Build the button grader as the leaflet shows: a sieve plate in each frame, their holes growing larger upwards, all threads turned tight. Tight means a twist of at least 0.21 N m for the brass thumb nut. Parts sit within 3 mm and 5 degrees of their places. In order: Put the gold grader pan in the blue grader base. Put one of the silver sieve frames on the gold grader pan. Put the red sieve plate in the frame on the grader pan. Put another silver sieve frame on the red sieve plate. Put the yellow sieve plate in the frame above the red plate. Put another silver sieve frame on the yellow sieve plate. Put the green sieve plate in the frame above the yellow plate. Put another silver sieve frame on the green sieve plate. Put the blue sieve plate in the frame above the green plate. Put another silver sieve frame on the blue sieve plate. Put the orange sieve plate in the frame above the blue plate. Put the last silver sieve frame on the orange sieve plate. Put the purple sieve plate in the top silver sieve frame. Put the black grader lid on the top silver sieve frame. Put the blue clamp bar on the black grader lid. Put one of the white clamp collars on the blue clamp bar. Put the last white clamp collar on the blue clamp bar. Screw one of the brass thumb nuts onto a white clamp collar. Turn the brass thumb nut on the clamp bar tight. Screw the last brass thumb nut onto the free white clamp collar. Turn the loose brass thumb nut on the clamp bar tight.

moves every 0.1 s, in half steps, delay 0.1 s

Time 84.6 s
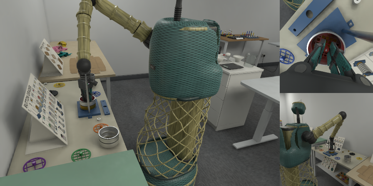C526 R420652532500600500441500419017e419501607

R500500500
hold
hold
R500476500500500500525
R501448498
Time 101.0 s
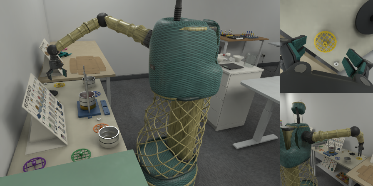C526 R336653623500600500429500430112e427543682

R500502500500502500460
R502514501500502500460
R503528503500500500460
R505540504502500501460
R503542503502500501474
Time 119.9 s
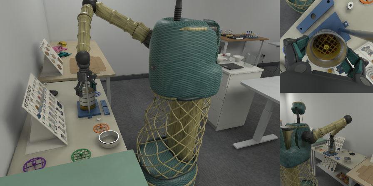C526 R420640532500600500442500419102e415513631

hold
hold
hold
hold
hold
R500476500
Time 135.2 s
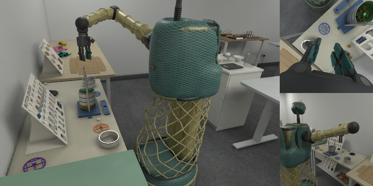C526 R407599593500600499442499419042e453539707

R480552598
R481560594
R480570588
R482580579e551614533
R486590566e549592526
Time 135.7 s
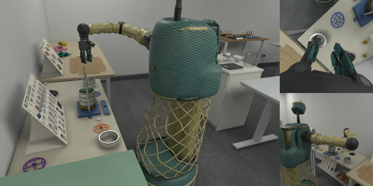C526 R401615619500600499442499419042e467573720

R491600550
R494602535502500501500
R497584519
R502560507
R503530500
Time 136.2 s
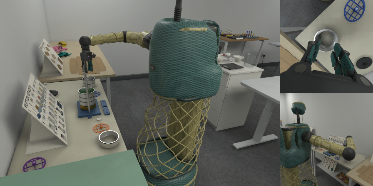C526 R399637629500600500441500419042e474584723

R501508498
R500498497
hold
R500502497500500500540
R501510498500500500540
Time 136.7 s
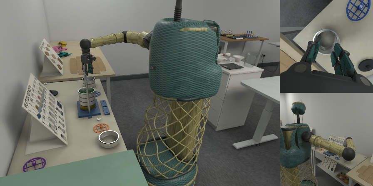C526 R399641629500600500441500419042e474584723

R501516498500500500540
R500522500500500500540
R500522500500500500531
R501522498
R503522500
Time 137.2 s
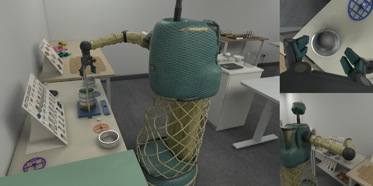C526 R399646629500600500442500419110e473583723

R503524500
R501524498
R501526498
R501530498
R500532500
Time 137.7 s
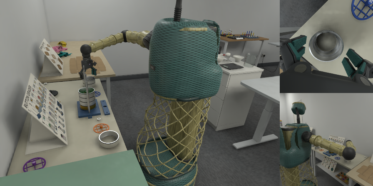C526 R399653629500600500442500419112e473582723

R500530500
R501518498
hold
hold
hold
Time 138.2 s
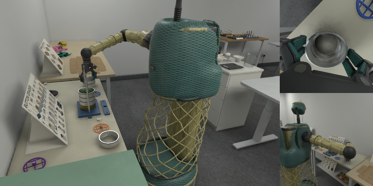C526 R399659629500600500442500419112e472581723

hold
R500500500500500500460
R500498500500500500460
R501498498500500500460
R501500498500500500460
R501500498500500500490
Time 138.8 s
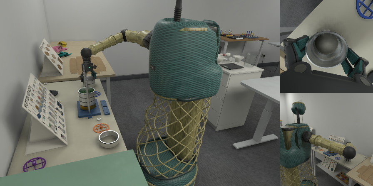C526 R399658629500600500442500419102e472581723

R501500498500500500490
R501498498500500500490
R500496500
R500484500
R501464498
R501438498
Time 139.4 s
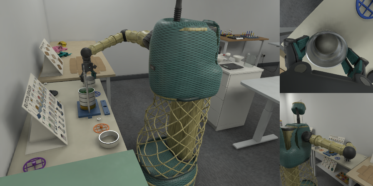C526 R399657629500600500442500419102e472581723

R501412498
R498396499
R498390499
R500390497
R500388497
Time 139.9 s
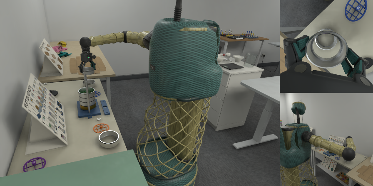C526 R399632629500600500441499419102e473583723

R503396484
R509410455
R514426428
R519446409
R523458402e442380457
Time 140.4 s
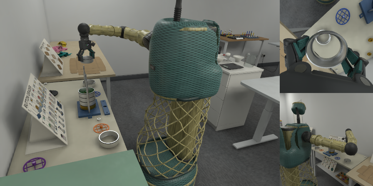C526 R401610621500600500441500419102e466570720

R524464397e445376451
R523464396e445380441
R521468397e446390431
R521466397e448398425
R521464397e452406420
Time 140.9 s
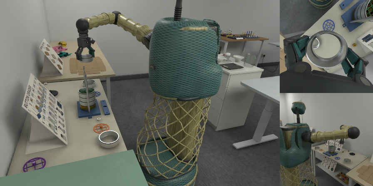C526 R407599591500600501442501419102e448533701

R523464396e456410416
R523466396e458418410
R520466396e461426410
R520466396
R520466396
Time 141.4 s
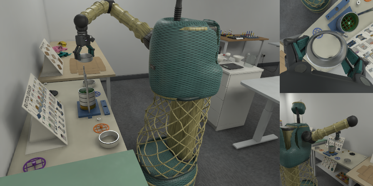C526 R413591567500600501442500419102e439514682

R523466396
R523472396
R521482395
R516514414
R510560448
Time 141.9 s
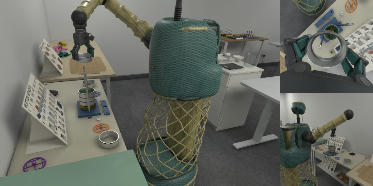C526 R418583539500600501442500419102e431498655

R503596481
R500608497
R499608502
R502606501
R503592500
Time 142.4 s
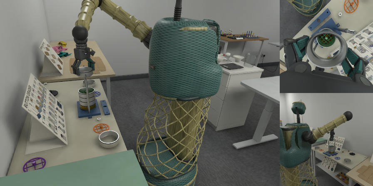C526 R420606532500600500442500419102e423503644

R502568501
R500540500
R502516501500502500500
R502502501
hold
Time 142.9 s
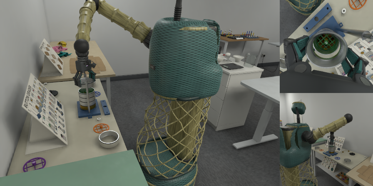C526 R420622532500600500441500419102e419509639

hold
hold
R501516498
R501534498
R501540498
R498532499
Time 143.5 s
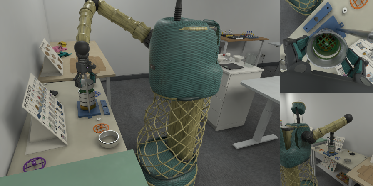C526 R420627532500600500441500419102e417511637

R502524501
R503516500
R501508498
hold
hold
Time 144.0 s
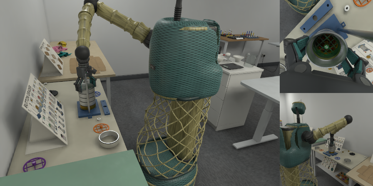C526 R420632532500600500441500419102e416513636

R500500500500498500510
hold
hold
hold
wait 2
R501476498
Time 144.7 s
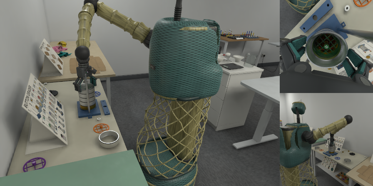C526 R420632532500600500442500419112e416513636

R501450498
R501422498
R502404501
R499394504
R498394514
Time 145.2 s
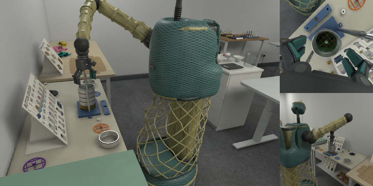C526 R420617532500600499442499419112e420507641

R500400531
R499410551
R499434575
R499458594
R500484602
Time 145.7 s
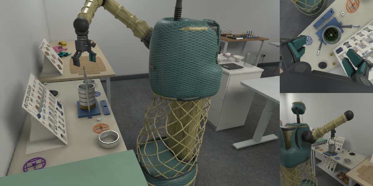C526 R420592543500600499442499419112e431502659

R500504605
R500522605
R500538602
R501558592
R499572578
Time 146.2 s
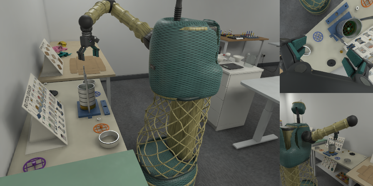C526 R419595573500600499442499419112e444522693

R501588561
R500598547e508572533
R501606530
R503606515
R503606505
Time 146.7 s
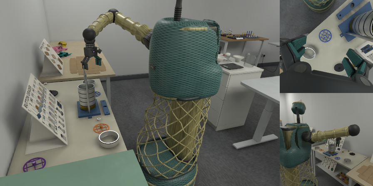C526 R419618586500600499442500419112e446537701

R503606500
R501604498
R501598498
R500578500
R500554500e483514486
